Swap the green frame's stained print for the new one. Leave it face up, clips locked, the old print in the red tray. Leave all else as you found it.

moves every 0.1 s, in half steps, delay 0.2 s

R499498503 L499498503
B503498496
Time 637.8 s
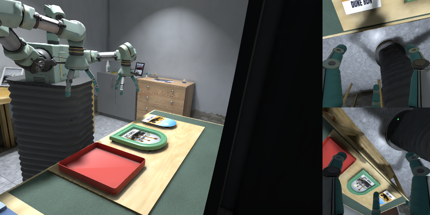C517 R412550457500600500509500600142t500418647i571541647m429541647e361481409 L449565539500600500491500400142t500582647i571459647m429459647e441514609

B510493484
B520486468
R502500495 L502500495 B529479453
B537473441
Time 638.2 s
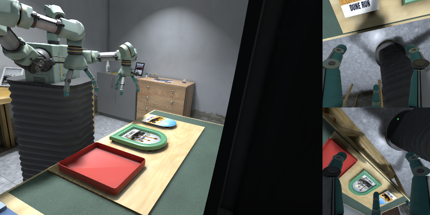C517 R411549453501600500514500599142t500418647i571541647m429541647e359481405 L452564533500600499487500401142t500582647i571459647m429459647e448514601

B543468432
B546465426
B547464425
B545465427
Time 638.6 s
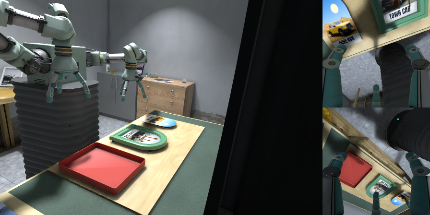C517 R409550425500600500532500595142t500418647i571541647m429541647e348481389 L465565496499600500468500405142t500582647i571459647m429459647e472514565

B541469433
B535473442
B528480455
B519487470
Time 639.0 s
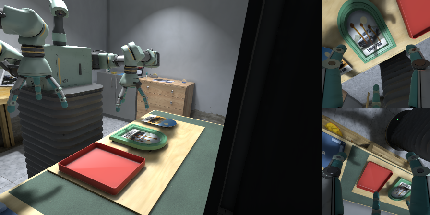C517 R400550397500600501550499587142t500418647i571541647m429541647e333481375 L468565456500600501451501413142t500582647i571459647m429459647e489514523

B508494486
hold
hold
hold
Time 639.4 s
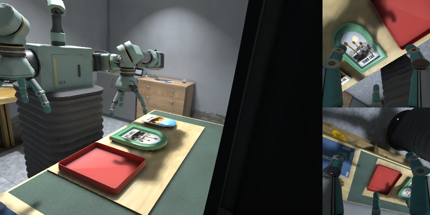C517 R396550390500600500554499584142t500418647i571541647m429541647e328481371 L467565446500600500446500416142t500582647i571459647m429459647e492514512

hold
hold
R501500497
hold
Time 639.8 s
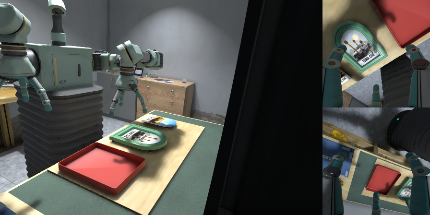C517 R396549391501600500554500584142t500418647i571541647m429541647e329481371 L467565446500600500446500416142t500582647i571459647m429459647e492514511

hold
R498496505
L499498503
hold
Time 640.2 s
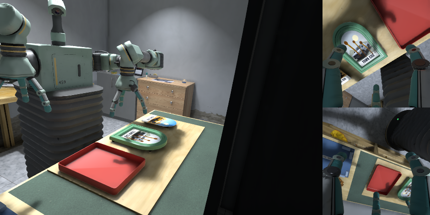C517 R396549391501600500554500584142t500418647i571541647m429541647e329481371 L467565446500600500446500416142t500582647i571459647m429459647e492514511

hold
hold
hold
hold
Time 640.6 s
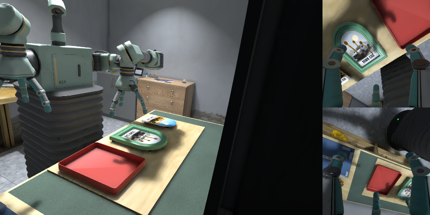C517 R396550390500600500554500584142t500418647i571541647m429541647e329481371 L467565446500600500446500416142t500582647i571459647m429459647e492514511

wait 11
R499498503505500487500t500503500i497498500m503498500 L504504524494486507500t500497500i497502500m503502500
R497498503514500470500t500512500i490494500m510494500 L511512552491470515500t500488500i490506500m510506500
R495500504524500449500i490494500m510494500 L520520598485444526500t500488500i490506500m510506500
R494502507533500430500t500510499i491495499m509495499 L524522633482420536500t500490500i491505500m509505500
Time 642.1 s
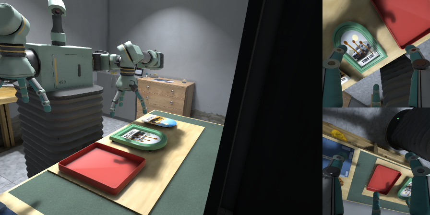C517 R396550390503600501554497584142t500421647i568539647m432539647e328482371 L468565447499600499448499414142t500580647i569460647m431460647e492515512

R501506513541500417500t500506500i491495500m509495500 L524520650483404542500t500494500i490505500m510505500
R511512521546498413500t500505500i490495500m510494500 L521518647485396547500t500495500i490505500m510505500
R530522535551494415500t500505500i490494500m510494500 L515514617490394552500t500495500i491506500m509506500
R547534550555488420500t500507500i490494500m510494500 L512514586494396557500t500494500i491506500m509506500
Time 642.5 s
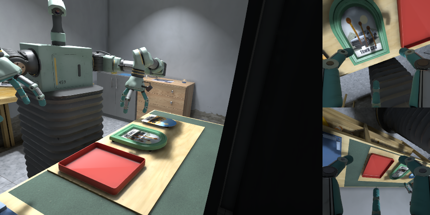C517 R397550392542588521545459579110t500434647i554531647m446531647e305517368 L471569468481597484495483402110t500565647i553469647m447469647e497531543

R564542564555484431500t500508500i491495500m509495500e481660536 L509510553500396556500t500493500i491506500m509506500e467584601
R575548575552482443500t500508500i496498500m504498500e503608523 L506508530506396556500t500492500i496502500m504502500
R580546577543482458500t500508500i497498500m503498500e529574503 L503504518514394555500t500491500i496502500m504502500
R581544579533484471500t500504500i500499500m501500500e562582493 L502502514522394552500t500491500
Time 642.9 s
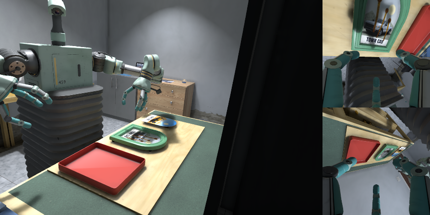C517 R406555401568556547517426565088t500444647i543525647m457525647e300546374 L472571478468589467552488415089t500557647i544475647m456475647e493544562

R583540582524486485500t500502500i491495499m509495499e593586484 L499498513527394549500t500499500i492505499m508505499
R585536588516486496500t500501500i499499500m501500500e619590482 L499496513530396546500t500501500i499500500m501500500
R593530596506486508500t500505499i495497499m505497499e654586478 L498496516533396542500t500496499i497502499m503502499
R600526603497486519500t500504500i503502500m497502500e691574478 L500494520535394542500t500496499i503498500m497498500
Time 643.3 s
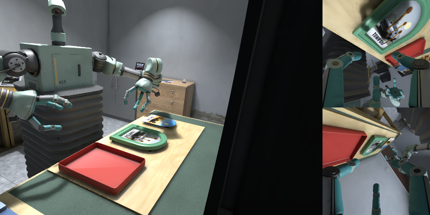C517 R419562413570539560503415553078t500448647i539522646m462522646e311559372 L472571479465584459589515456078t500552647i539478646m461478646e490551567

R607522609485486532500e736558483 L499496522535392542500t500498500
R613518613476486545500e771524488 L499498522534392540500
R615514612467488555500 L497504523534392540500
R615514612459490563500 L497508523532392539500
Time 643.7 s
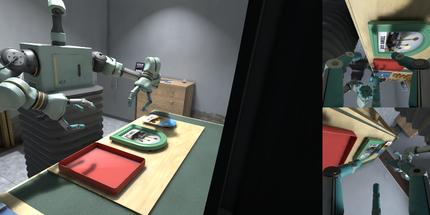C517 R432566427561547564507416554079t500452647i541523646m460524646e332569370 L472570482470585456593536506079t500548646i541476646m459476646e488553569

R607520605454490565500 L496516521530396540500
R594530595453490563500 L496524517525402537500
R568536573463492551500 L496528510518420533500
R542536547 L493526505511442526500
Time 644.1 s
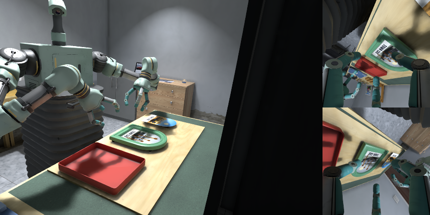C517 R451571445533578553530438572080t500452647i541524646m459524646e386559373 L473573485478587456561548564080t500548647i542476646m458476646e486557571

R519528525489498515500 L494518500505466517500
hold
hold
L497498499500498500500
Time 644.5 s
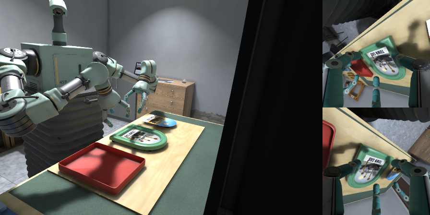C517 R456576451520587546536450579080t500452647i541524646m459524646e399554379 L472576486479587455537550578080t500548647i542476646m458476646e484561572

hold
hold
hold
hold
